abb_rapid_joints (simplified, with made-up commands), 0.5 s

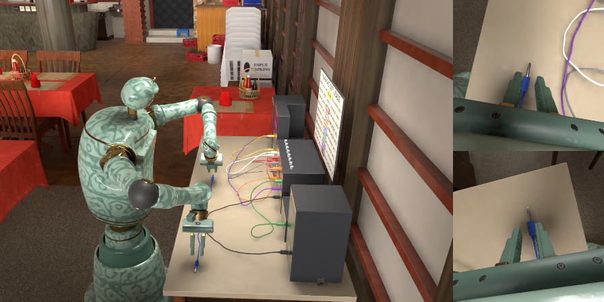R joints 123 61 -134 125 -146 111 -62, 404 -401 58, -2 -50 -86, -100 1 1, 23. L joints 111 34 -118 120 -137 119 -45, 417 237 59, 0 50 -87, 100 -1 -1, 24. Torso joints 248. Base. Camera 550 -1538 1013, -3 90 -43, 100 3 0
T_ROB_R: MoveAbsJ [122.9,61.5,-133.9,124.6,-145.6,111.2,-62.1], v10, fine, tool0;
T_ROB_R: g_MoveTo 23.5;
T_ROB_L: MoveAbsJ [110.8,33.6,-117.7,119.7,-137.5,119.1,-45.4], v10, fine, tool0;
T_ROB_L: g_MoveTo 23.5;
Set_torso [247.8];
Set_base [0.0,0.0,0.0];

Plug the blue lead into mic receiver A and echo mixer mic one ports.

T_ROB_R: MoveAbsJ [115.2,60.6,-133.6,121.6,-148.1,105.9,-56.5], v100, fine, tool0;
T_ROB_L: MoveAbsJ [104.9,31.1,-119.5,116.6,-140.9,115.2,-42.3], v100, fine, tool0;
Set_base [-0.1,0.0,0.0];
